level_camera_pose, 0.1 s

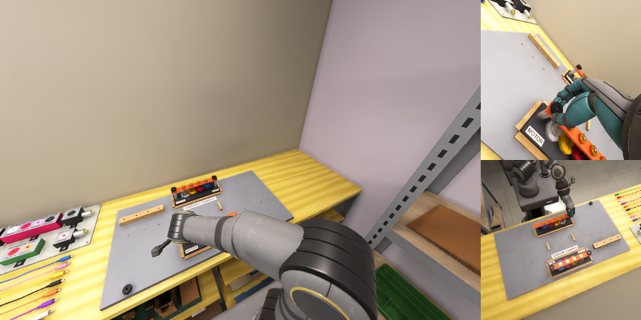R -205 530 329, -2 100 4, -50 -5 87, 15, tips 8 26 103, 20 53 105, 6 55 105. Base. Camera 624, 0 55 83, 100 0 0
R449633332498600504450495587015t500500500i500500500m500500500 B500500500

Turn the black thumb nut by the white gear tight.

R449632333498600505468495595000t510522492i498490496m499486494
